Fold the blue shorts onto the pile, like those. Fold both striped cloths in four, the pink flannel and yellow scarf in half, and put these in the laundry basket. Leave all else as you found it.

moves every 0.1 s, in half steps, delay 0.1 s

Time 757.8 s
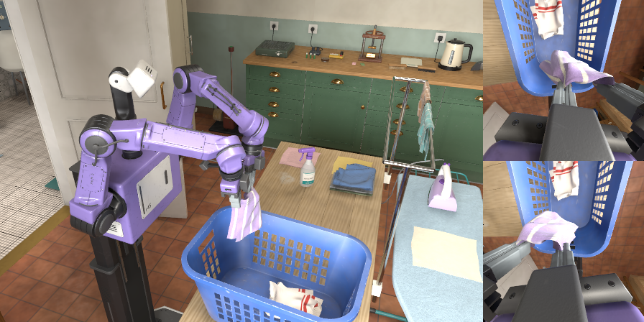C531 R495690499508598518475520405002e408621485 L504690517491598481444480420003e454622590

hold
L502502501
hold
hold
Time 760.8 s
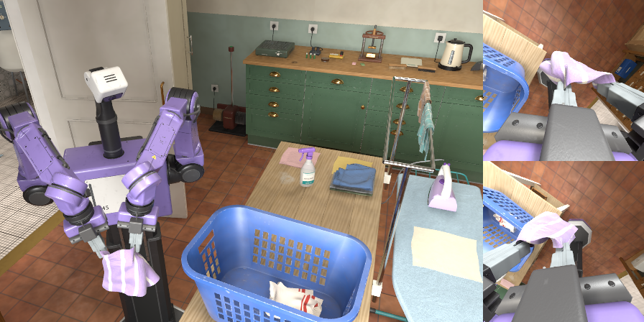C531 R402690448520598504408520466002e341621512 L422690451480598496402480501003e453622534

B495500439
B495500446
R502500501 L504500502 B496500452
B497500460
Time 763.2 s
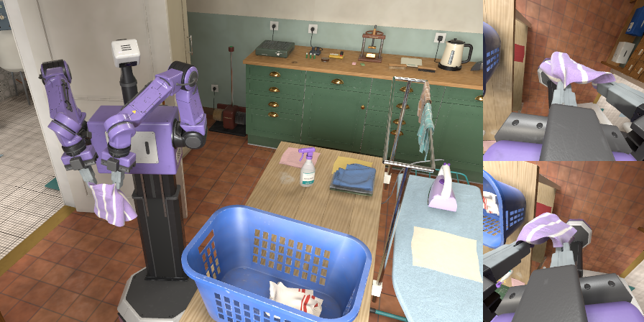C531 R377690529520598498402520490002e333621602 L397690527480598502405480525003e447622596

B466500500
B476500500
B486500500
B495500501
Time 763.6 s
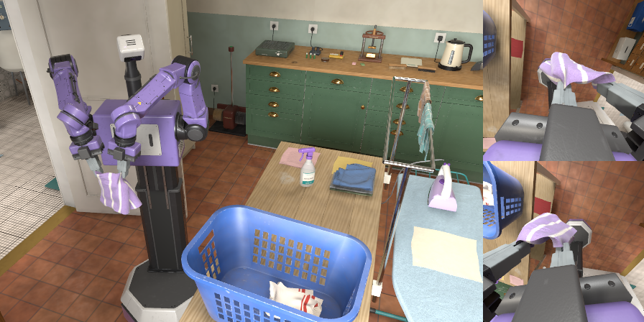C531 R377690543520598498402520490002e334621618 L398690541480598501405480525003e448622611

B500500506
B500500514
B499500522
R503498503 L505498504 B499500530
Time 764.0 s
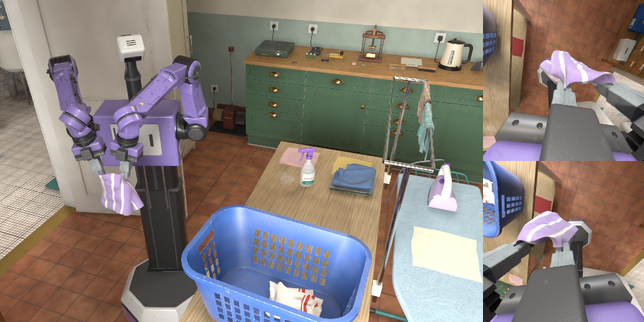C531 R380690541520598499403520487002e335621618 L401690540480598501405480522003e449622614

B499500538
R503498503499500502500 B499500545
R501500498 B499500552
L503502499 B498500558
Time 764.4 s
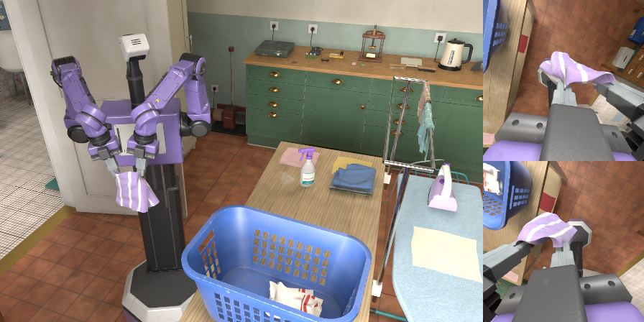C531 R394690542520598501405520476002e339622612 L415690544480598499403480510003e453622621

R501500498500500500500 B498500564
L503498503 B498500569
B498500573
R501500503 B498500577
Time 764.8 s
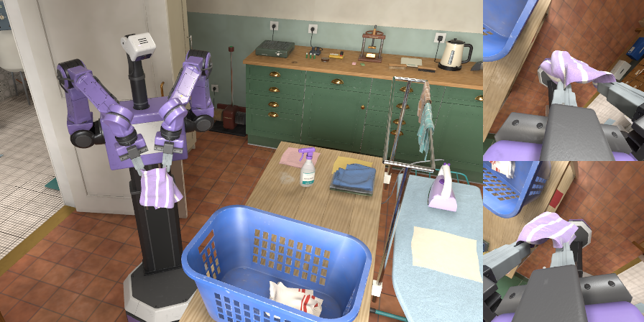C531 R420690546519598506413520455002e351622602 L439690553480598494403480488003e459622638

L502500501500498500500 B498500580
B498500582
B497500583
B497500583
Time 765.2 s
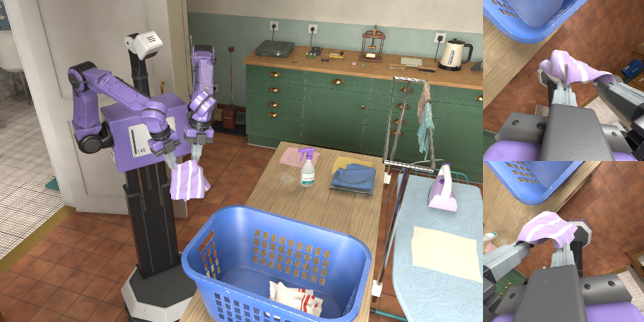C531 R445690557517598510427520435002e365622595 L462690568482598489409480465003e461622656

B498500583
B498500582
B498500580
B498500577
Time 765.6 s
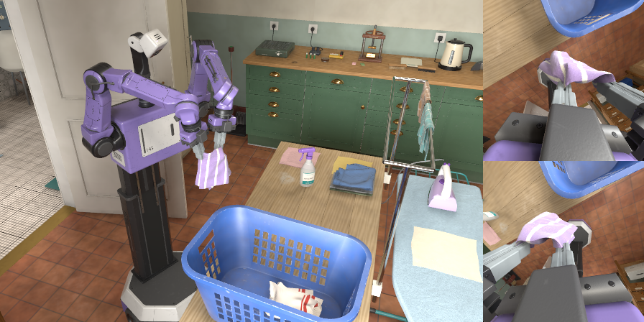C531 R467690575514598514445519419002e380622591 L481690589485598485420480443003e458622674

B498500574
B498500569
B498500564
B498500558
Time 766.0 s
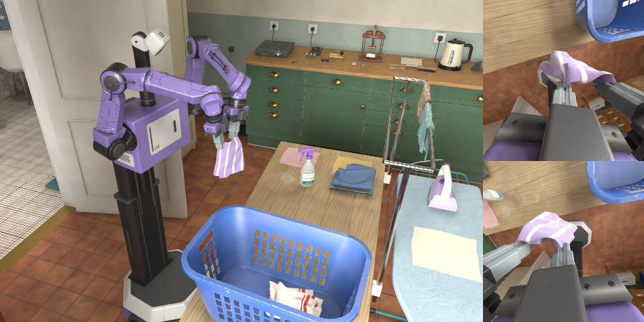C531 R482690593511598517463519409002e394622591 L493690611489598483434480428003e453622689

B498500552
R497498497 B498500545
L499500497 B499500537
B499500530
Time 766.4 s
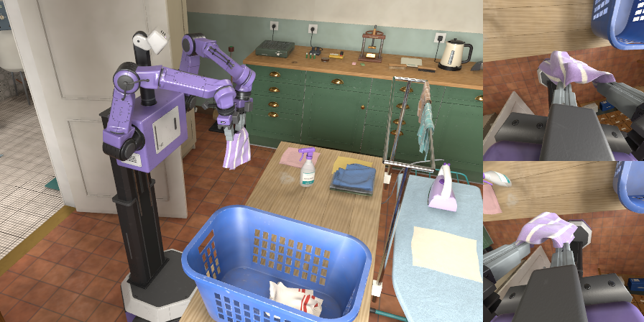C531 R489690607508598518476519405002e402622592 L498690626491598481445480419003e447622697

B499500522
B500500514
R497500497 L499500497
hold
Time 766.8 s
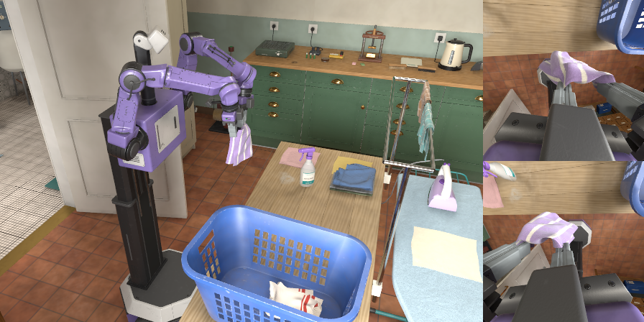C531 R491690612507598518481519404002e405622593 L499690631492598481448480417003e445622700

hold
hold
hold
hold
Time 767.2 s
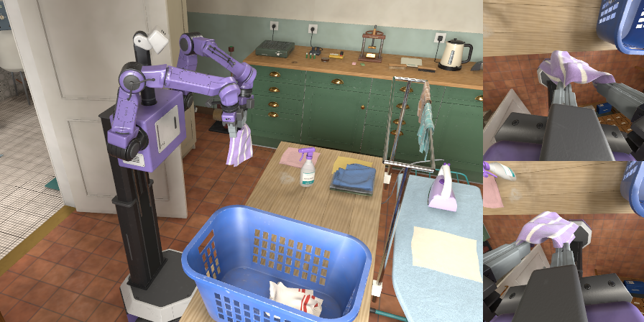C531 R491690611508598519481520404002e405621593 L499690630492598481448480417003e445622700

hold
hold
hold
L500500500500500500500
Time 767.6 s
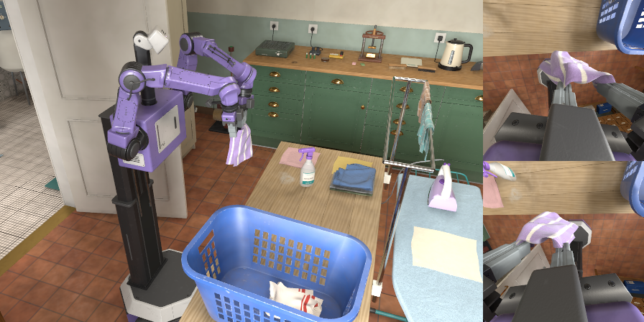C531 R491690611508598518480520404002e405621593 L499690630492598481448480417003e445622700

hold
hold
hold
R536512479499500497500 L536512479499500497500
R570524457498500495500 L570524457500500496500
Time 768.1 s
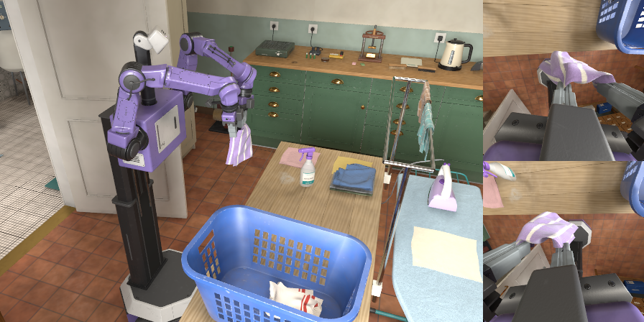C531 R493690610508598518481519404002e406622592 L500690629493598480448479417003e447622699

R594534444498500495500 L595534442499498493500
R597536443498500495500 L597534441497498492500
R583530450497502492500 L584528451497498492500
R561522462495502491500 L562520465497500492510
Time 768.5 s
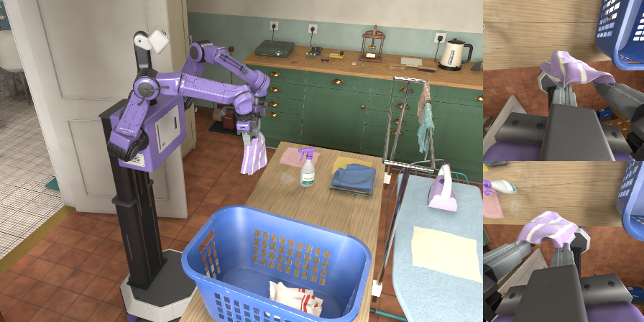C531 R510697600511598517481519404002e420628589 L517697619496598480447481417003e459630688

R539510478495500491500 L538510480497500492504
R520504490496500494500 L520504490497500492500
R509502495 L511498496
R503502497 L506496501497498497518
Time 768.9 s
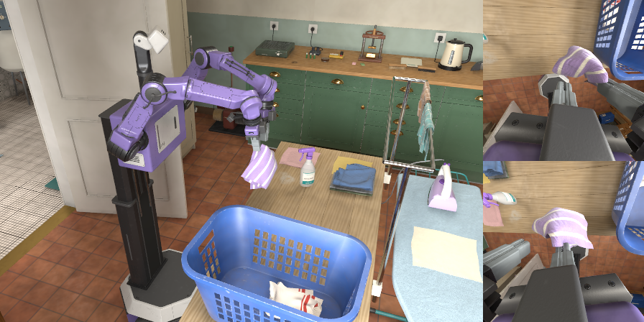C531 R515698597515598515481518403002e424631588 L523698616500598479446482418004e462633685

R501500498501500498500 L505496504
L503496508498500499519
R500498500499504502500 L500496513496506498500
R502500501498512504500 L501498522491512496505
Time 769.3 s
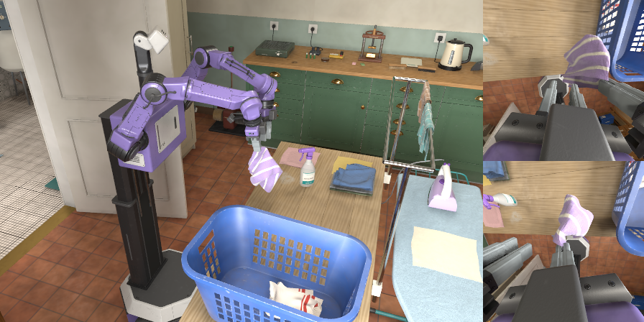C531 R515698597515598515481518404002e424630588 L523697618501597477446481418028e462632687

R504502500495520506500 L499500541485520493500
R509502500494528508500 L493502563479526493505
R510502498493530510500 L485504577476532491500
R510504498493532510500 L478506576474532490500
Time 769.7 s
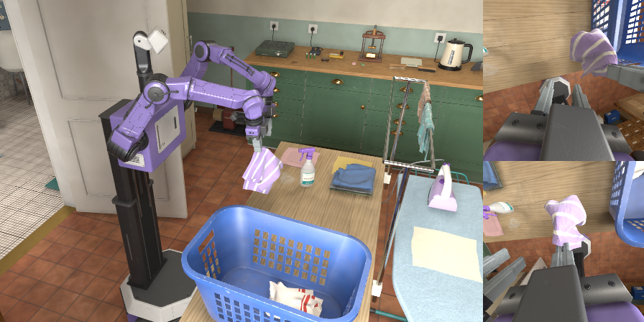C531 R517699596512599510465513407002e427632592 L522698627501594466433475430038e461628701

R510504498494532508500 L473510558475530486500
R509504495494532508500 L471512535477524483503
R507502494497532507500e516512508 L469514519477520478500
R504504495497530505500e513510500 L469516510476516476500
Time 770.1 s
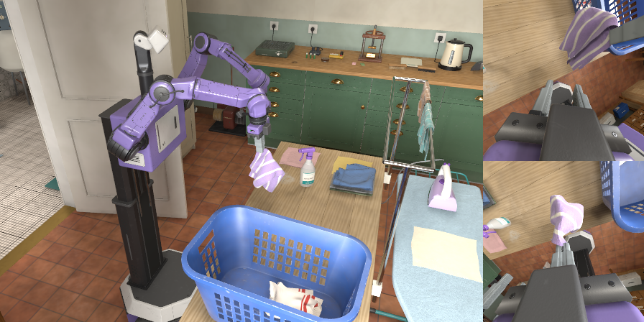C531 R518699596508600504446508416002e431635595 L517700636504587450419473447041e458627720

R502502496498530504500 L472522509477514474500
R503502499498528504500e511510496 L473524510477512474500
R504500500497528505500 L475528511479512475500
R504502500499526506500 L475530511479512475503
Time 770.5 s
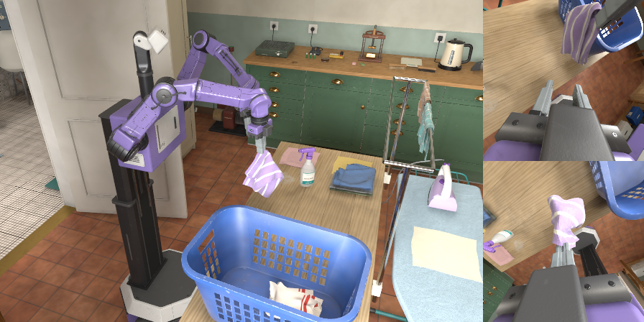C531 R519700595505600502431505428002e432637595 L512704638513577437411481458041e457630732

R505502498500526504500e511508496 L476534509479512475500
R503502497500526504500 L477534507480512476500
R501500498498526504500e508508493 L480536506480510477500
R501500498498524504500 L481538507480510477500
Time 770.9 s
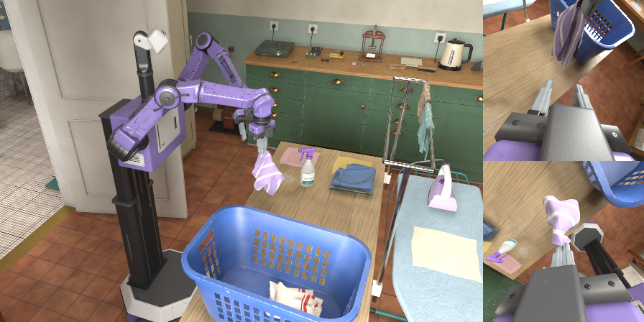C531 R520700595502600501419503441002e434638594 L508711639519565426406490467044e460636744

R500500500498524504500 L481540507480510477500
R500500500500522504500 L481538507483510479500
R500500500498516504500 L489524506489506486500
L495510502
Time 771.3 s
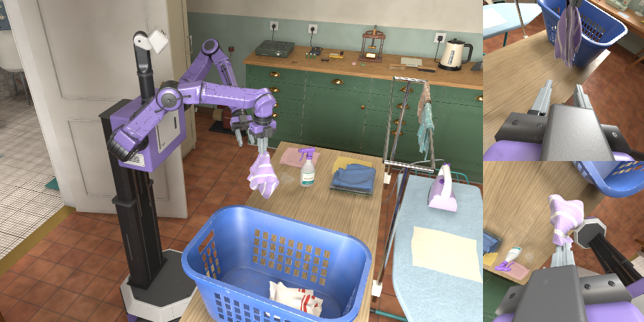C531 R520700595500600500412500452002e436640595 L505718641522553418404499473044e464648753

R498500499500502500500
hold
hold
hold
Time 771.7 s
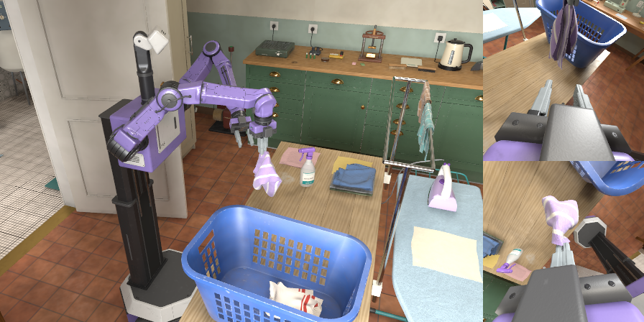C531 R520700595500600500412500453002e436640595 L505718640522553418404500474044e465648754

hold
hold
R500500500
hold
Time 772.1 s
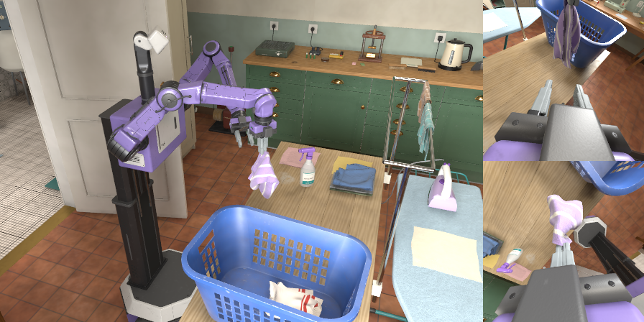C531 R520700595500600500412500453002e436640595 L505718641522553418404500474044e465648754

hold
hold
hold
hold
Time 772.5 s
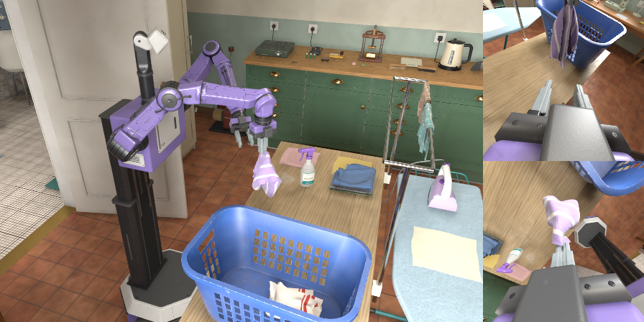C531 R520700595500600500412500453002e436640595 L505718640522553418404500474044e465648754

hold
hold
hold
hold
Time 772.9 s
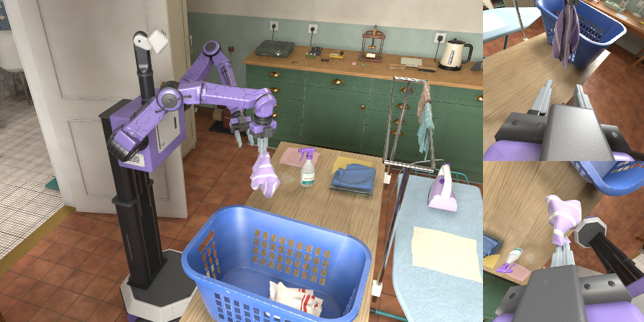C531 R520700595500600500412500453002e436640595 L505718640522553418404500474044e465648753

hold
hold
hold
hold
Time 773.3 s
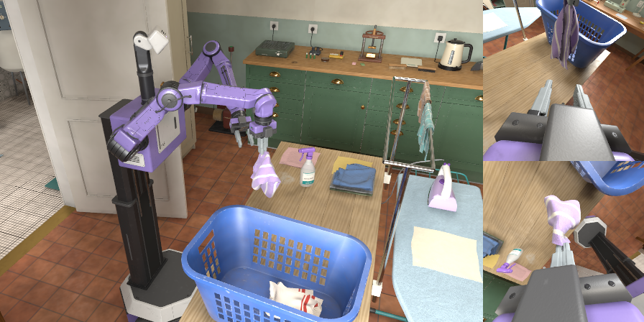C531 R520700595500600500412500453002e436640595 L505718640522553418404500474044e465648753

hold
hold
hold
hold
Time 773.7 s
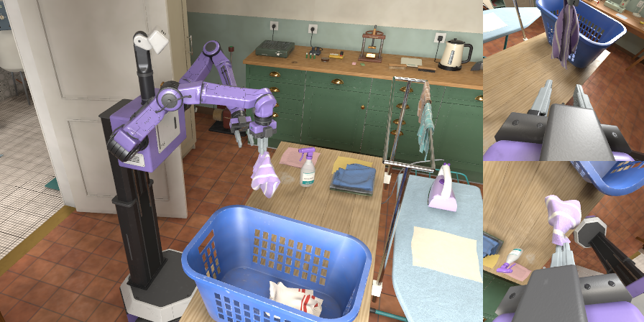C531 R520700595500600500412500453002e436640595 L505718640522553418404500474044e465648753

hold
hold
hold
hold
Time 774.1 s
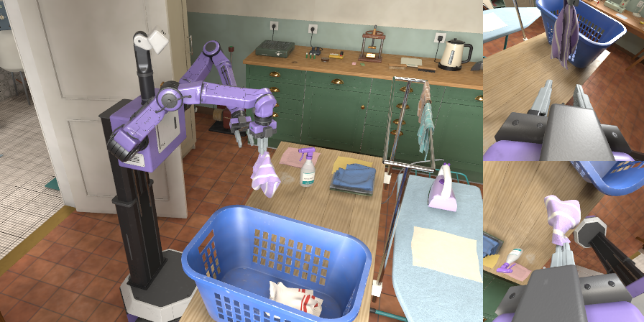C531 R520700595500600500412500453002e436640595 L505718640522553418404500474044e465648753

hold
hold
hold
hold
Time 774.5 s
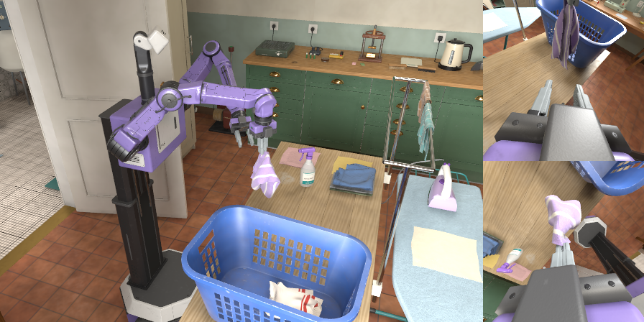C531 R520700595500600500412500453002e436640595 L505718640522553418404500474044e465648753

hold
hold
L495516487495496497497
L493534472489492495495
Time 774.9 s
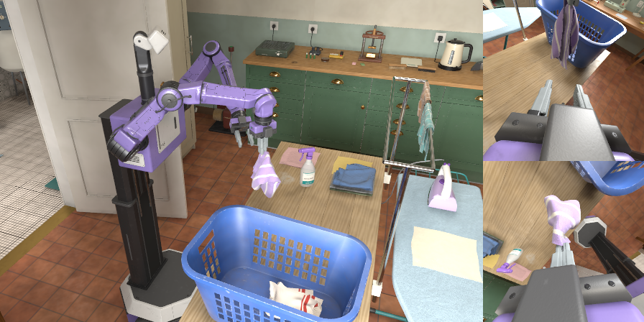C531 R520700595500600500412500453002e436640595 L505718640523552418404500473041e465648753

L493550457484486492500
L497556448482484492495
L502562437478480490500
L508562429474478490496
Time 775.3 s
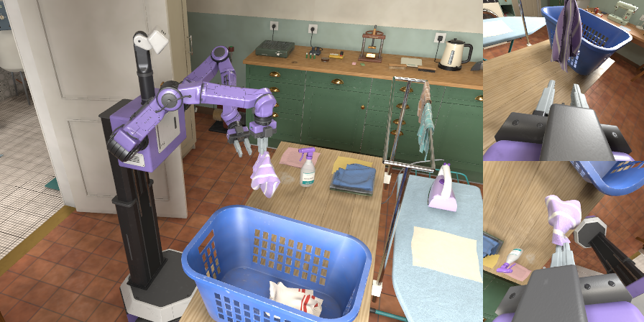C531 R520700595500600500412500453002e436640595 L504727632532543416406501465034e475653747

L513556424472476489500
L516548422472476489500e577586399
L521536426482484492500
L525528432491492496500
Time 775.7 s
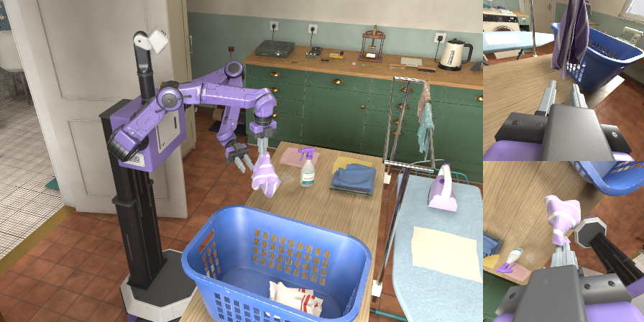C531 R520700595500600500412500453002e436640595 L507737618547527416413500451030e491666730

L529516441496498498500
L529512452498500499497
L521506470500500500497
hold
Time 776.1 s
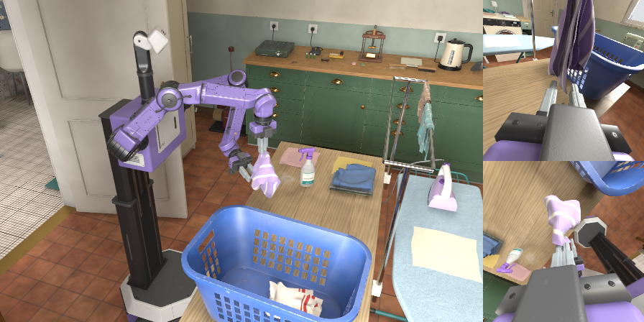C531 R520700595500600500412500453002e436640595 L512741607549524416414500450027e496673716

hold
L500498500500500500488
hold
L500500500500500500485
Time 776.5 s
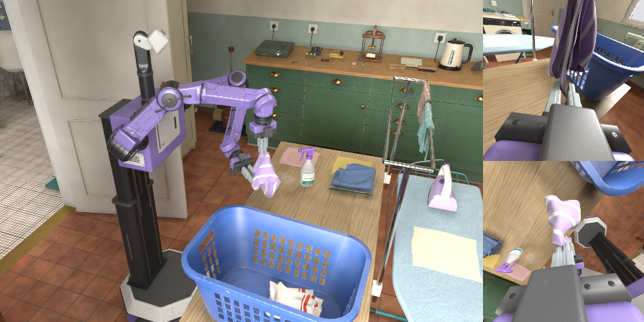C531 R520700595500600500412500453002e436640595 L513741607549524416414500450015e496673716

hold
L500500500
hold
hold
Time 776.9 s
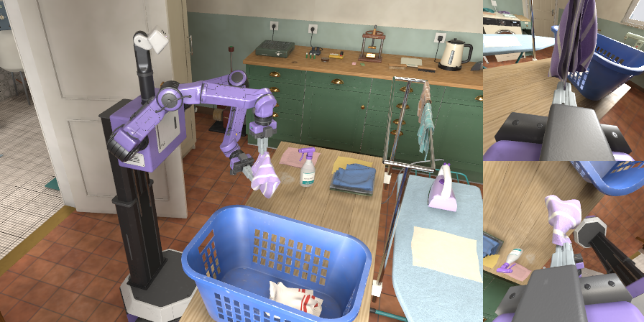C531 R520700595500600500412500453002e436640595 L513741607549524416414500450002e496673716

hold
hold
hold
hold
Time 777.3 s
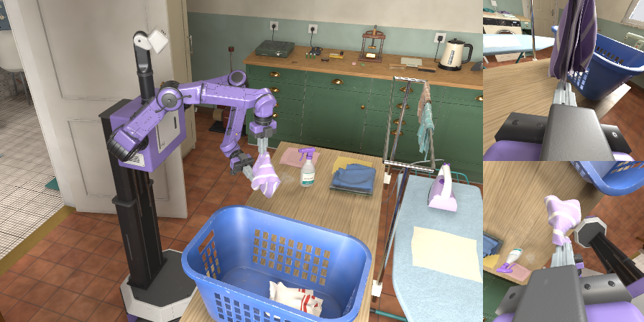C531 R520700595500600500412500453002e436640595 L513741607549524416414500450002e496673716

hold
hold
hold
hold
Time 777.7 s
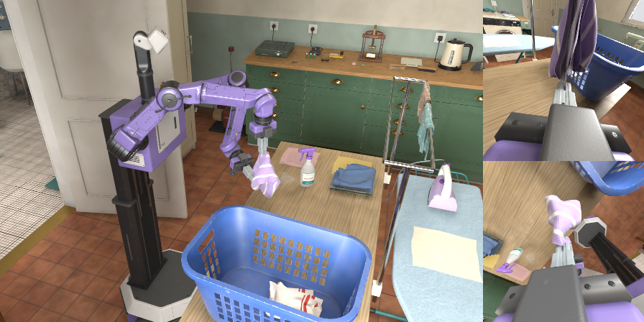C531 R520700595500600500412500453002e436640595 L513741607549524416414500450002e496673716

hold
R499502502499488497500 L504494511502504501500
R500504504501476494500 L509486519505508503500
R500506504500468491500 L512480526509510504500
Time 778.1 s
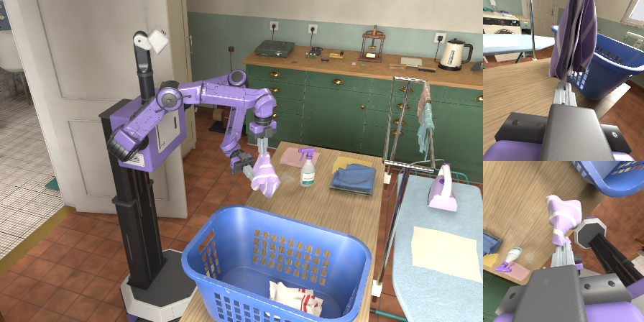C531 R520701595502600500415501447002e435639595 L514740608547526415412500452002e495671719

R499506506501466489500 L512478527509510504500
R499506506501466489500 L512478526509508504500
R501506507502464490500 L512478526509510504500
R501508507502464492500 L511476523509510504500
